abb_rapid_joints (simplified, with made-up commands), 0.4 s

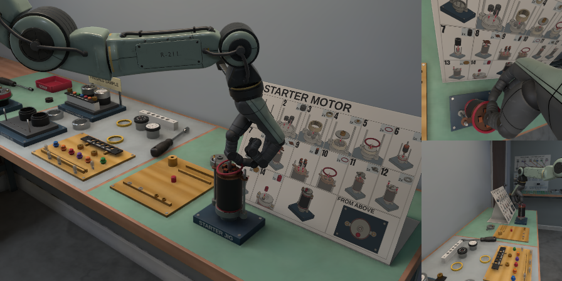R joints -9 44 50 1 -82 -7, 733 121 140, -40 -13 -91, 87 25 -43, 0, tips 22 47 129, 26 63 132, 8 53 78, -14 51 70. Torso joints 829. Base. Camera 764 -689 580, -10 90 -42, 99 11 -1
MoveAbsJ [-9.1,43.9,49.7,0.6,-81.7,-7.2], v10, fine, tool0;
g_MoveTo 0.0;
Set_thumb [22.0,47.3,129.3];
Set_index [25.5,63.1,131.6];
Set_middle [8.1,53.4,78.0];
Set_ring [-13.9,51.1,69.6];
Set_torso [828.9];
Set_base [0.0,0.0,0.0];

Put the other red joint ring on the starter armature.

MoveAbsJ [-9.1,44.5,48.2,0.6,-80.9,-7.2], v20, fine, tool0;
Set_thumb [22.5,45.8,127.8];
Set_index [25.0,65.1,130.1];
Set_middle [8.1,52.9,83.0];
Set_ring [-13.8,49.6,74.1];
Set_base [0.1,0.0,0.0];
